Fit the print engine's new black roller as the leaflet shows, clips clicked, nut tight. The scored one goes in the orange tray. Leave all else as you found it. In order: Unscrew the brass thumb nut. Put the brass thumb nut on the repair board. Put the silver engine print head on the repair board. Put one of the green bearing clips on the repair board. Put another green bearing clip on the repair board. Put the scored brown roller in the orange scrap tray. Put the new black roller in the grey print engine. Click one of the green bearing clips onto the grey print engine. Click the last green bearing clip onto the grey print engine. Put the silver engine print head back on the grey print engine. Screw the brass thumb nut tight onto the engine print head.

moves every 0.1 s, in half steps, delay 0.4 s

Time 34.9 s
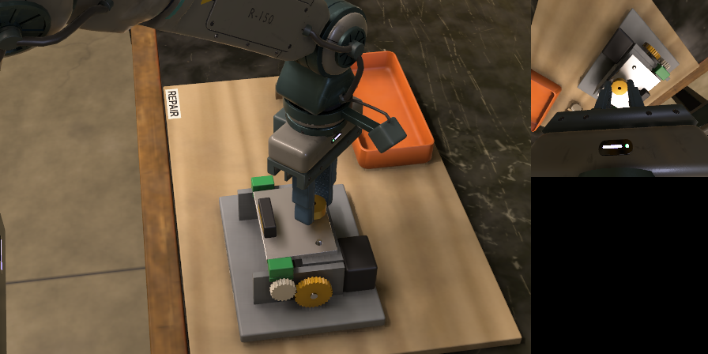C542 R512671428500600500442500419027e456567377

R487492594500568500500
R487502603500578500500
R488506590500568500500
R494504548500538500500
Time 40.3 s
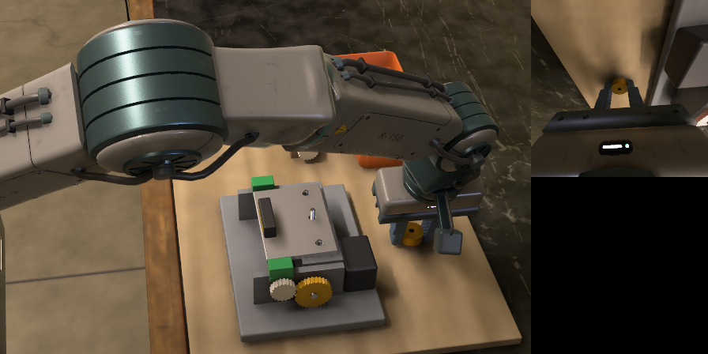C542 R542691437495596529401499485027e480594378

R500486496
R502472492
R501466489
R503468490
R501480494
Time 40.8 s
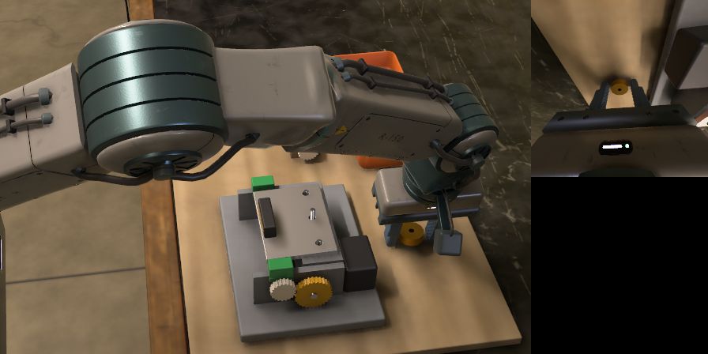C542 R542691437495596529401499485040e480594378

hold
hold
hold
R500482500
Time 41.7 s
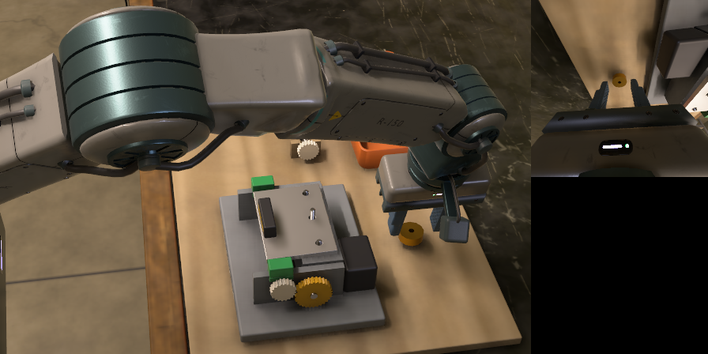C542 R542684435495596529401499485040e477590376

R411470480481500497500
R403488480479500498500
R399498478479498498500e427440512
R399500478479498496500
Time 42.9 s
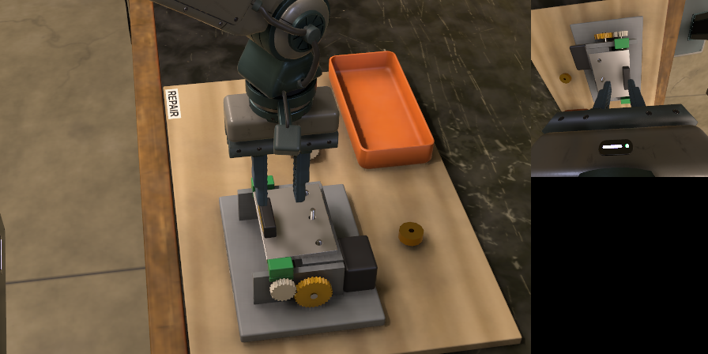C542 R501666426500600500401500485030e442558384

R499516502
R497530501
R499534502
R500526500
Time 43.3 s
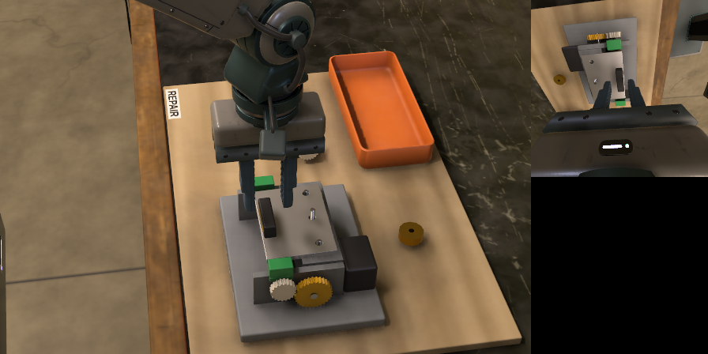C542 R499667426500600500401500485030e441557384

R500514500
hold
R500500500
R500500500498500499470
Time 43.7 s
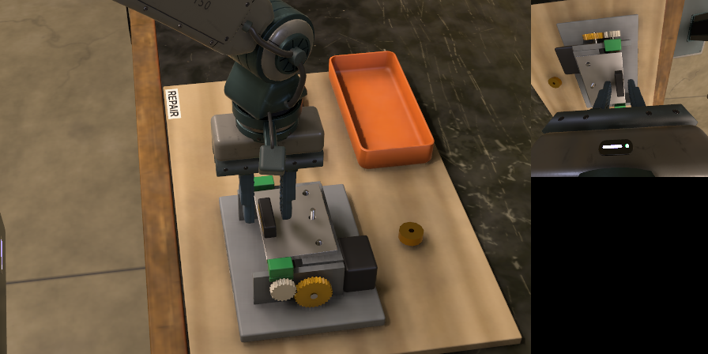C542 R499672426499600500401499485030e444559384

hold
hold
hold
R500498500
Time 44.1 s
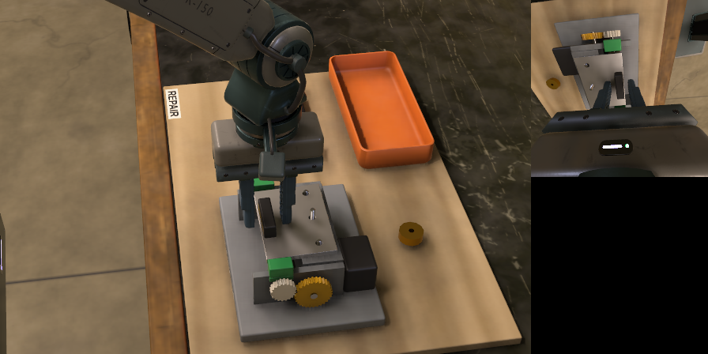C542 R499673426499600500401499485028e445559384

R498482499
R499464502
R496448509
R494444521
R484456555502498501500
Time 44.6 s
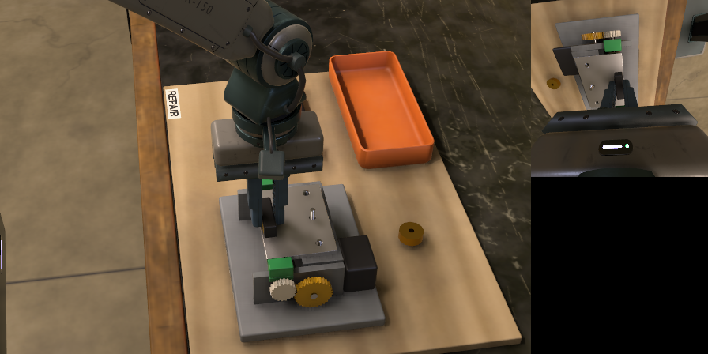C542 R499673426500600499401500485013e445559385

R471476589501498503500
R464490607500500504500
R462496611500500504500
R463498609500500504500
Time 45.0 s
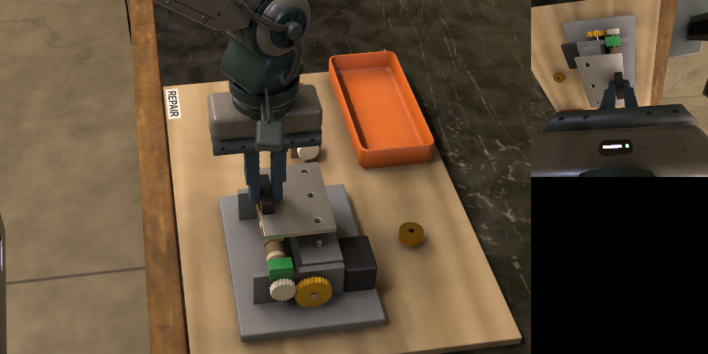C542 R498664428500600499401500485013e439556386

R465500610500500504500
R465502610500500504500e541526547
R465506606500500504500
R468528596
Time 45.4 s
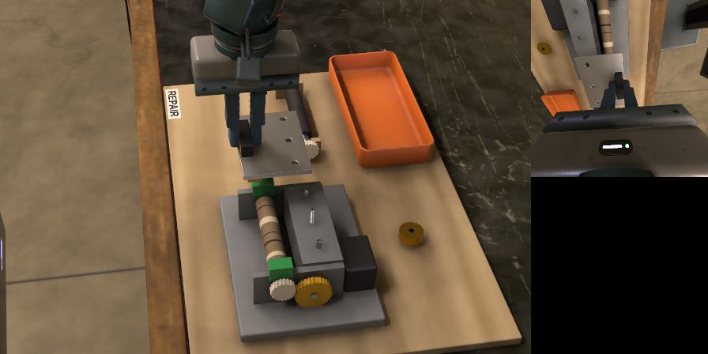C542 R492661445497600499401497484013e441557393

R472554582501500503500
R483584552
R494598521
R498592504
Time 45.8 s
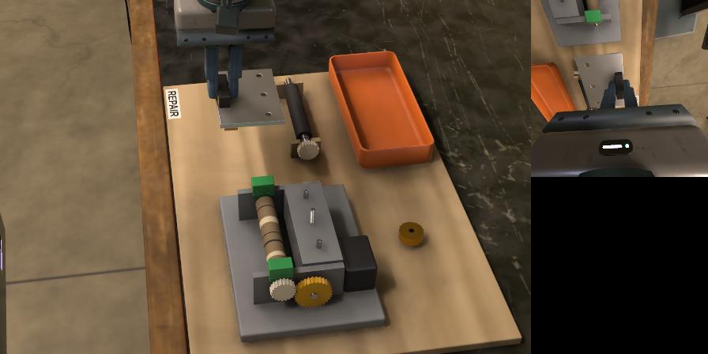C542 R484662471494600498402493484013e449562404

R500572500
R500548500
R501526498
R501510498
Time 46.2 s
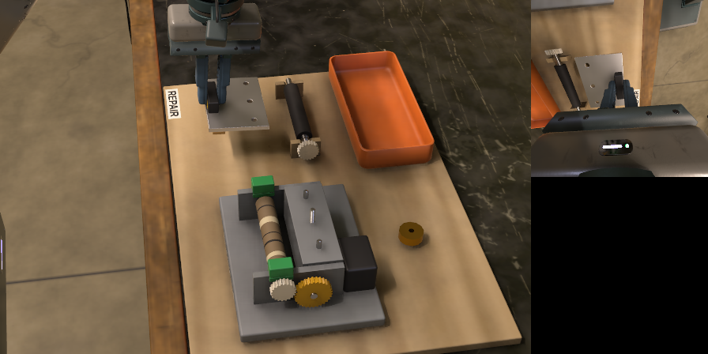C542 R480677483492600498402492484013e458571415

hold
hold
R500500500
hold
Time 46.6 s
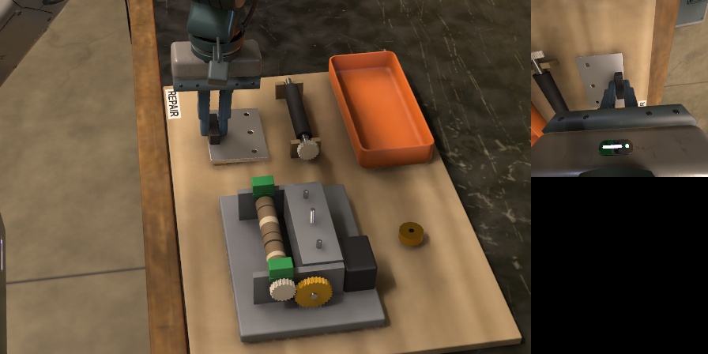C542 R480688483492600499402492484013e462575418

hold
hold
R500498500
hold
hold
hold
R500500500500500500517
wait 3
R501496498
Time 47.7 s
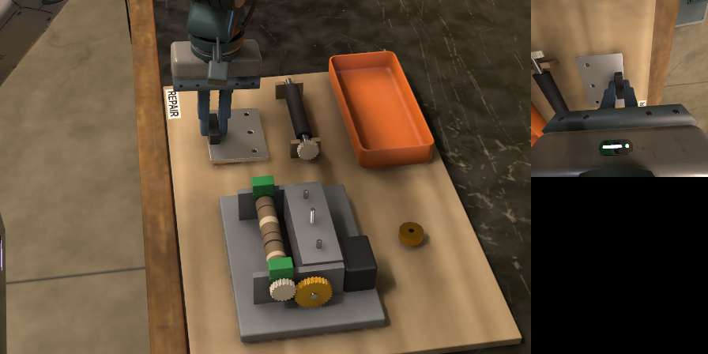C542 R480688483492600499402492484013e462575418

R501484498
R500466496
R501438494
R504418487500500500507
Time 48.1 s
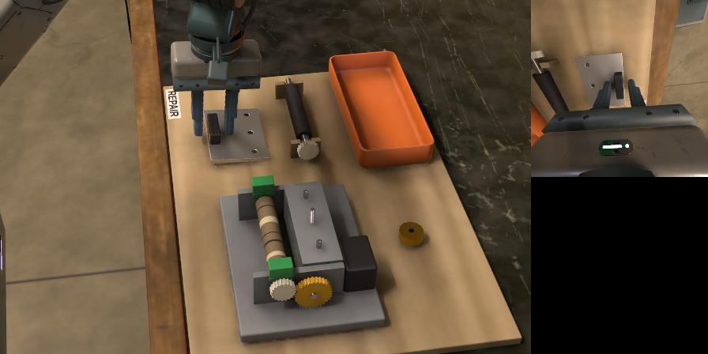C542 R480688483492600499402492484030e462576418

R516420463501500498500
R528440436499500497500
R536466415500500496500
R538488407500500496500
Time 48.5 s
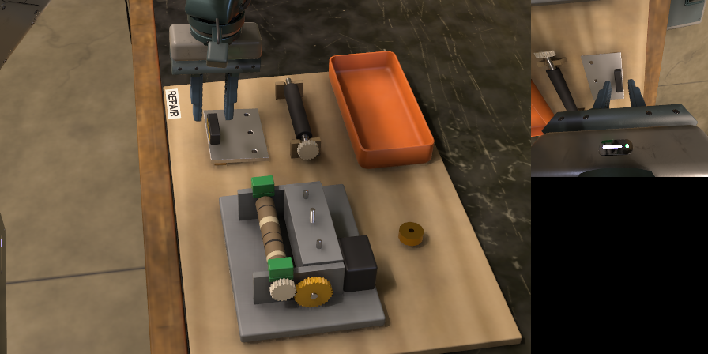C542 R480679482492600499402492484033e459572416

R539498403500500496500
R541500404500500496500
R539502408501500494500
R536504420
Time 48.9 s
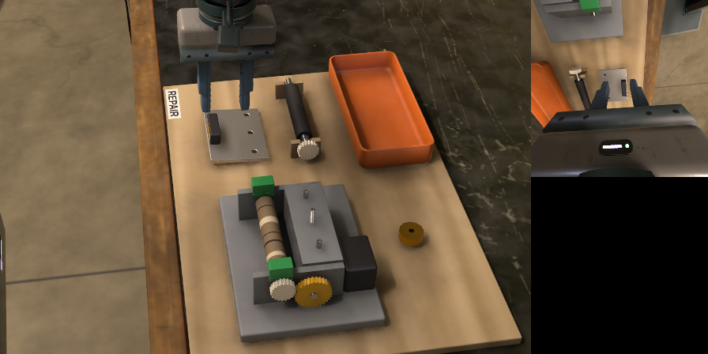C542 R486668468495600499401495484037e452564405

R525508441499500497500e496498471
R515510465e503502481
R505508485
R502502496
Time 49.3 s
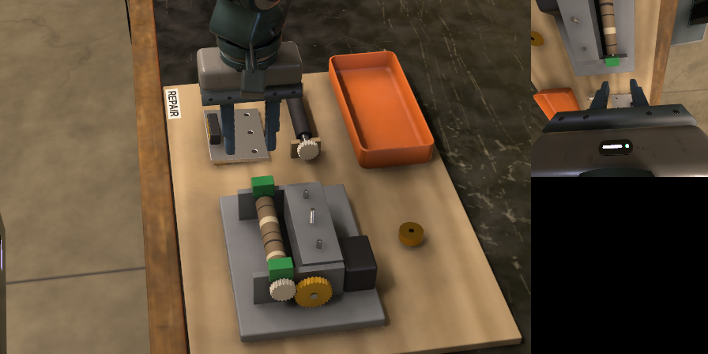C542 R495669449499600500401499484037e447560395

hold
hold
R500512500
R501524498501500498500
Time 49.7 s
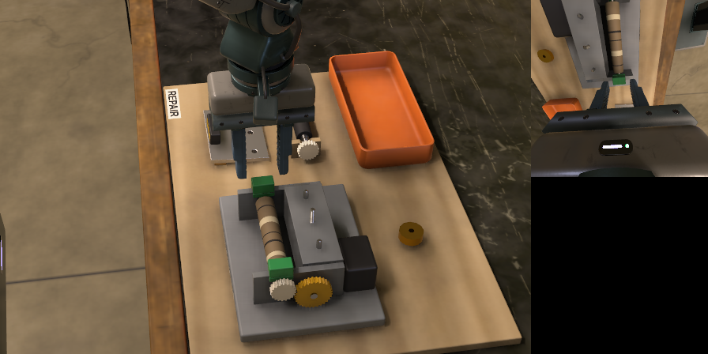C542 R497670442500600500401500484037e447560391

R501528498
R500522500
R500512500
R500506500
hold
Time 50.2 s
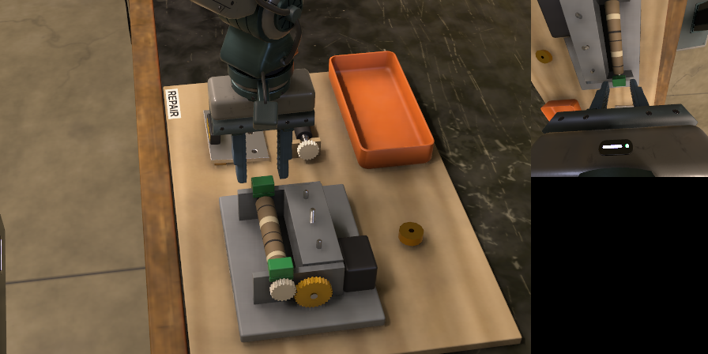C542 R497672442500600500401500484037e448561391

R500500500
R500500500500500500463
hold
hold
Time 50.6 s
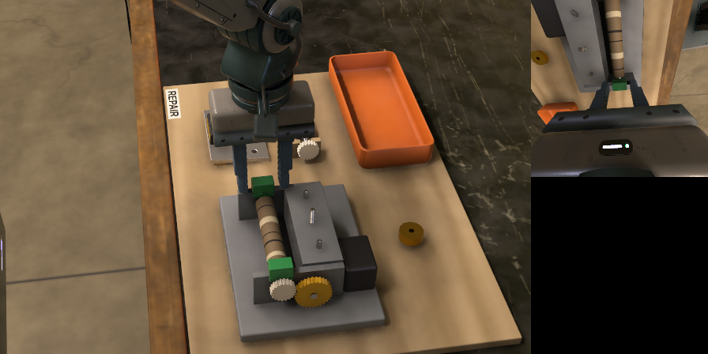C542 R497676442500600500401500484037e450562392

hold
R500498500
R500486500
R497474501
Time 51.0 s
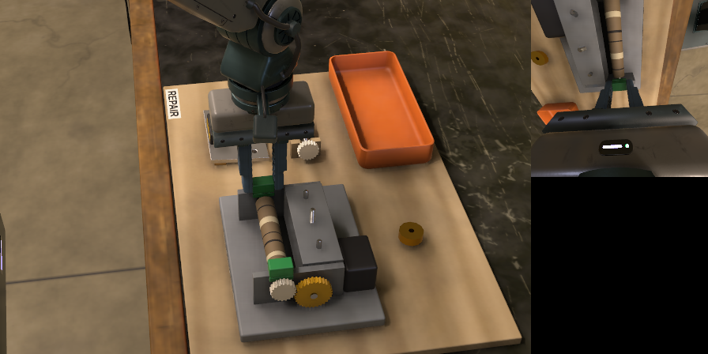C542 R497676442500600500401500484025e450562392

R486464511
R472466524
R449476544
R433490558
R428516563
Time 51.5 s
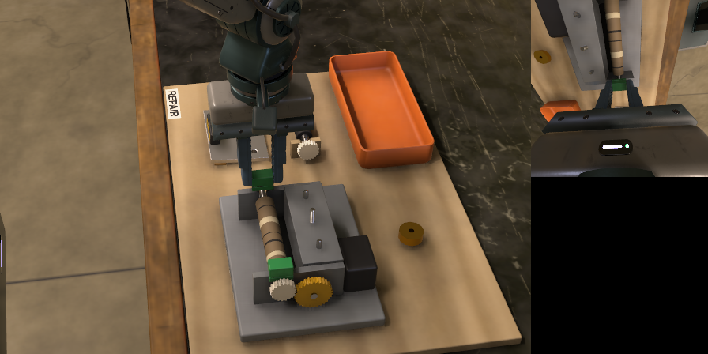C542 R497672442500600500401500484025e449561392

R436542557
R459568538
R479584519
R492578507
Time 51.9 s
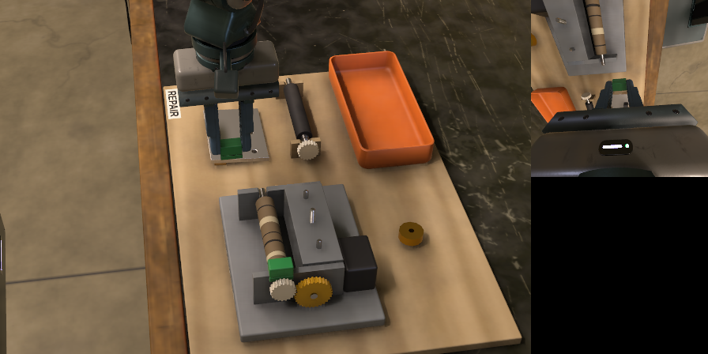C542 R488668450501600500401501484025e442558395

R499558502
R500536500
R500522500
R500510500
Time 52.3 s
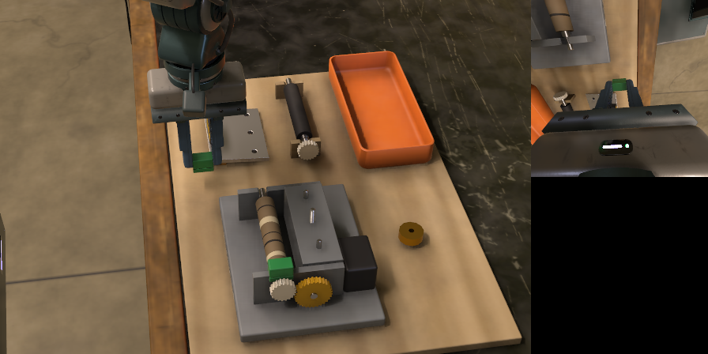C542 R478683459500600500401500484025e448561403

hold
hold
R500500500
hold
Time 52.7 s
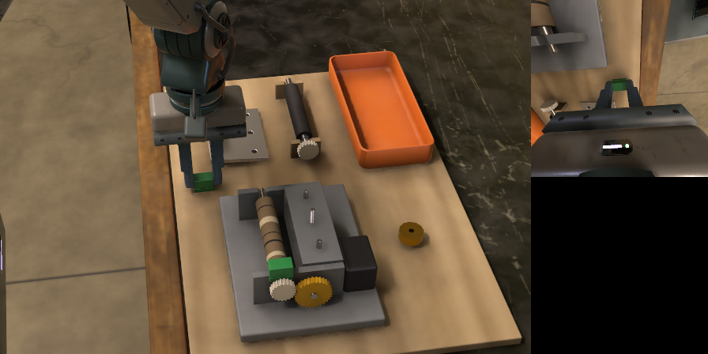C542 R478690459500600500401500484025e453565406

hold
hold
R500500500500500500512
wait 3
R500494500
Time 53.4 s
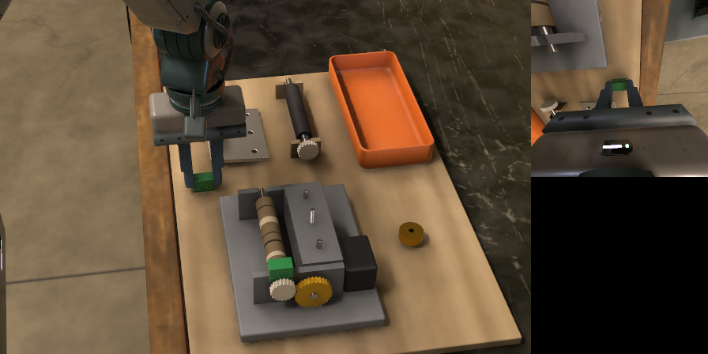C542 R478690459500600500401500484025e453565406

R501480498
R501456498
R501430494
R506414483
R518420460
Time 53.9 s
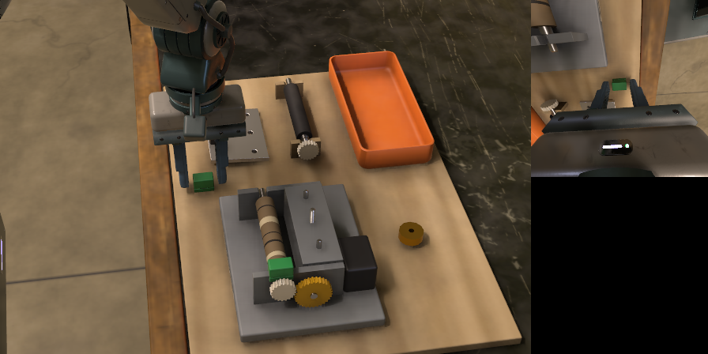C542 R478689459500600500401500484037e453565406

R532440436
R541468418
R546490409
R547500405
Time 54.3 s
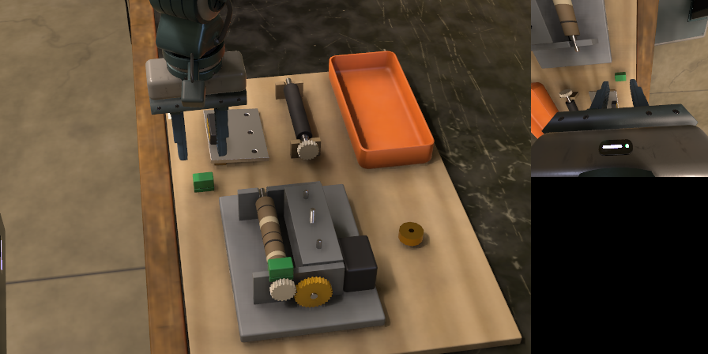C542 R479676458501600500401501484037e444559401

R548500403
R548500403
R547500405
R545502411e509508460
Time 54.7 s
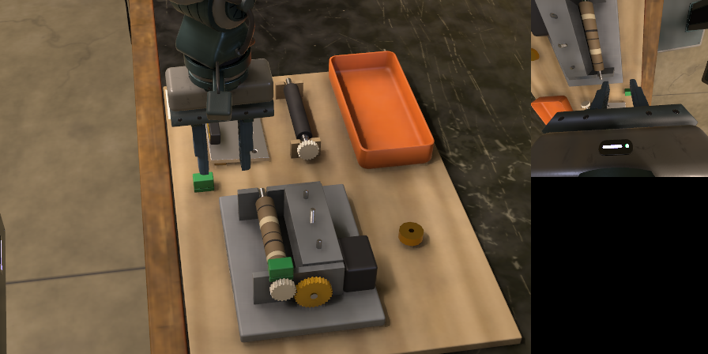C542 R486668442500600500401501484037e437555393

R537504422
R526508444
R515510470
hold
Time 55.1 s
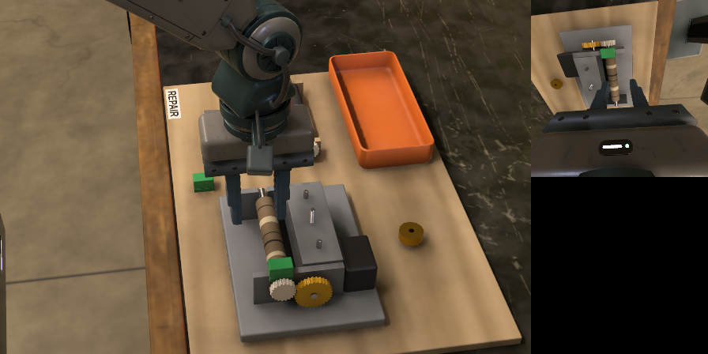C542 R498668420500600501401500484037e437556385

R502502496
hold
hold
R499514502
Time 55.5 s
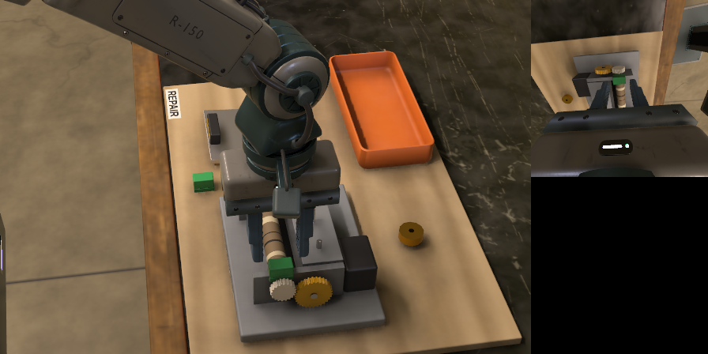C542 R502670410500600501401500484037e439557379

R499526502
R499528502499500502500
R500522500
R500512500
R500506500
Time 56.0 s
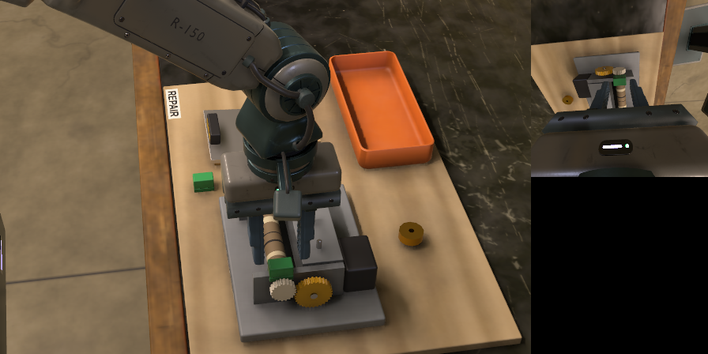C542 R503670409501600500401501484037e440558379

hold
hold
R500500500500500500463
hold
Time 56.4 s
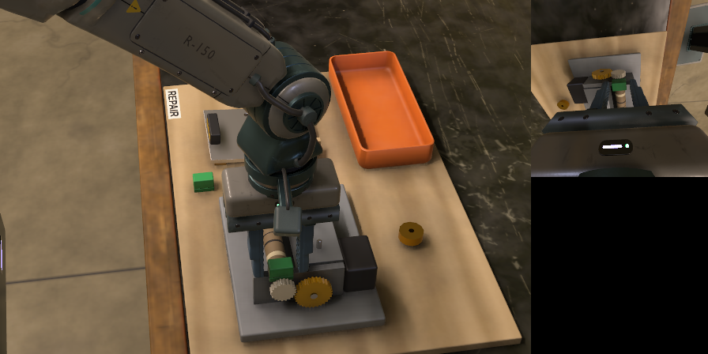C542 R503676410500600500401500484037e443560379

hold
hold
R500496500
R500486500
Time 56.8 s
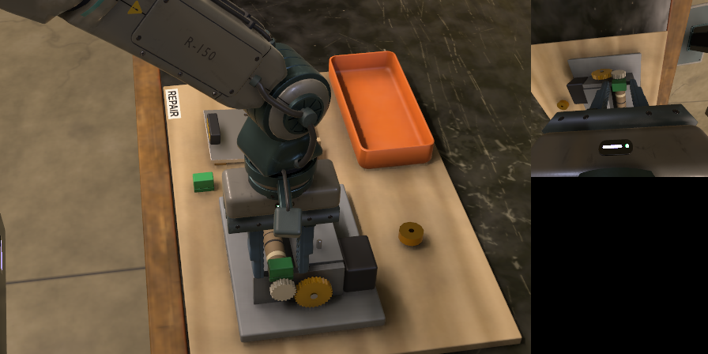C542 R503676410500600500401500484026e444560379

R498472504
R495464520
R492464543
R487476574
R485488597
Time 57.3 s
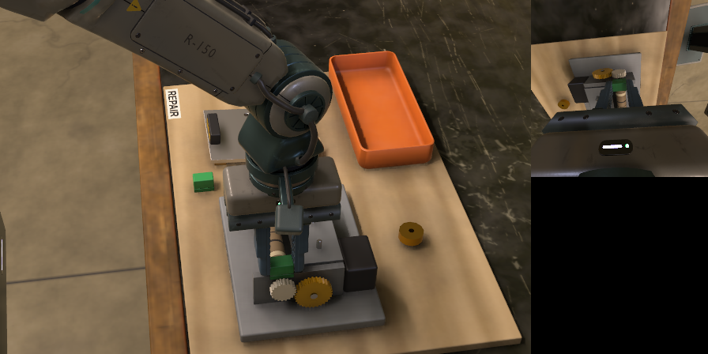C542 R503674410500600500401500484025e443559379

R484496608
R482498607
R482500607
R482504607
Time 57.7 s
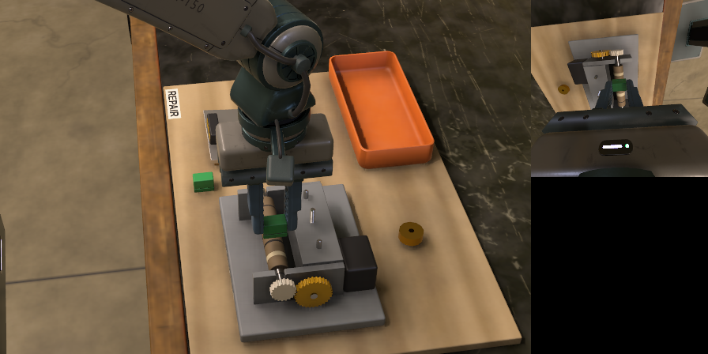C542 R500668421500600500401500484025e440557383

R483516606
R484534595
R489564566e550536538
R495586538e554540531
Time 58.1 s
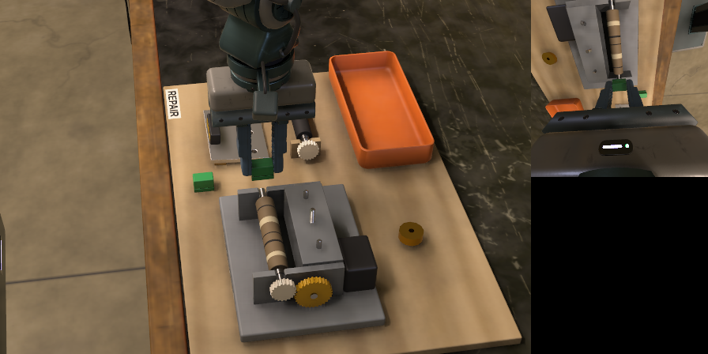C542 R497668444500600499401499484025e445559392

R497584514
R498564504
R498542499
R501524498
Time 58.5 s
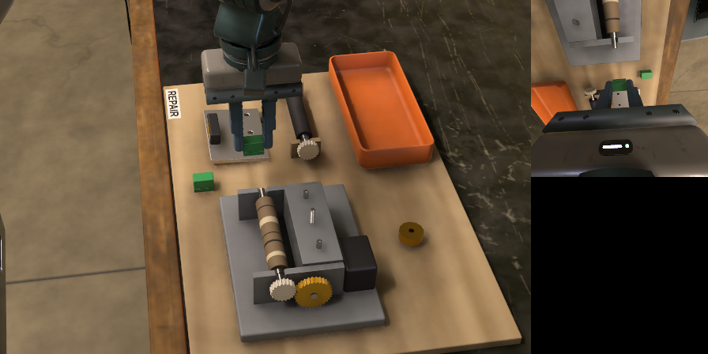C542 R494677460499600499401499484025e453565402

R500510500
hold
hold
R500500500
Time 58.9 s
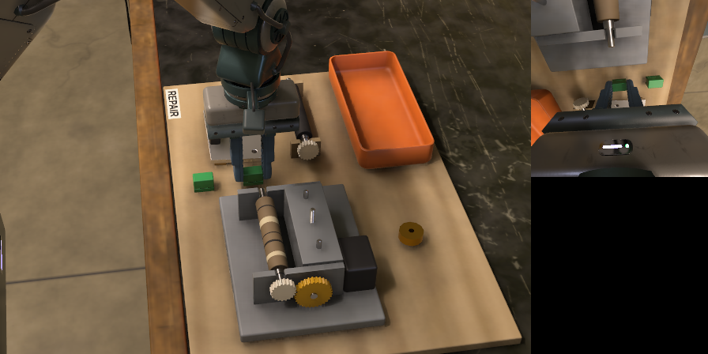C542 R494690462499600499401499484025e461571406

hold
hold
hold
R500500500500500500512
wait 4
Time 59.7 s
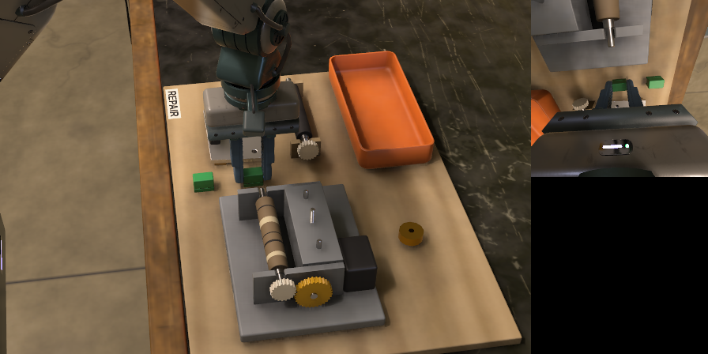C542 R494690462500600499401500484025e461571406

R501488498
R501470498
R501442494
R501416489501500498490
R505416462
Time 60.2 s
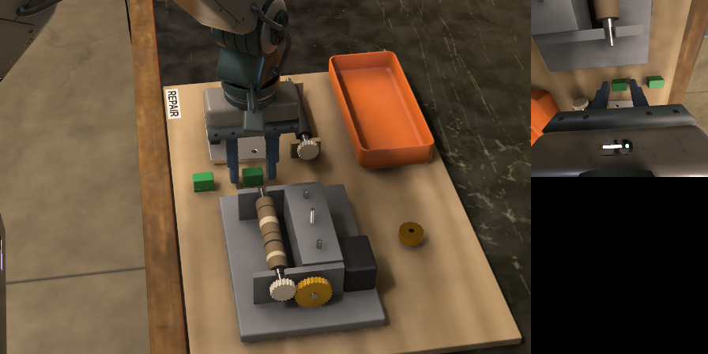C542 R494690462500600499401499484037e461571406

R511434434
R517462408
R519484395499500502500
R517498394
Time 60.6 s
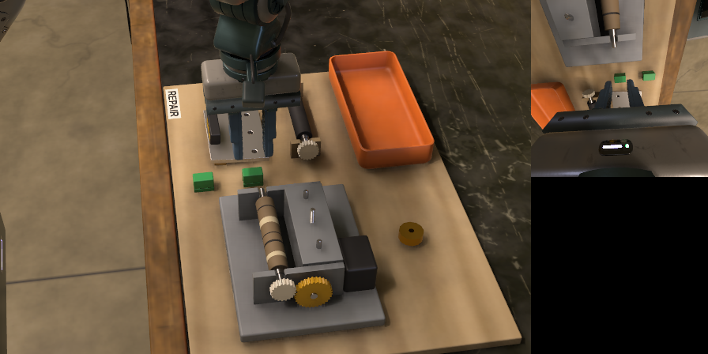C542 R494676460501600500401501484027e455566403

R517506399
R513512421
R509516451
R504514478
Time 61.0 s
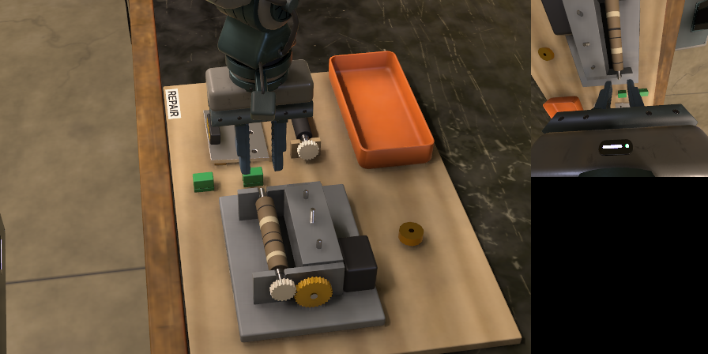C542 R497669441500600500401500484027e446560393

R502508492
hold
hold
R500512500
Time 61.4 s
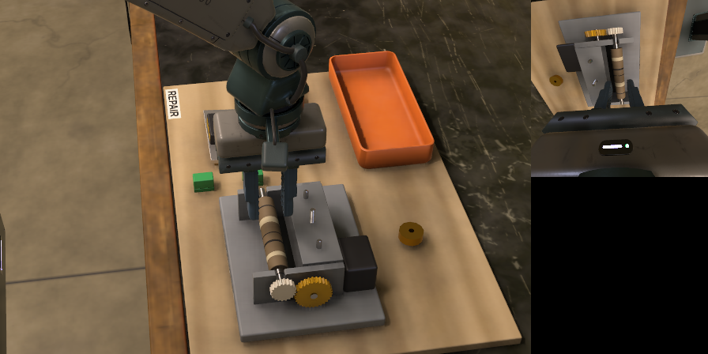C542 R500672426500600500401500484027e444559386

R500524500
R500532500
R500532500
R500526500
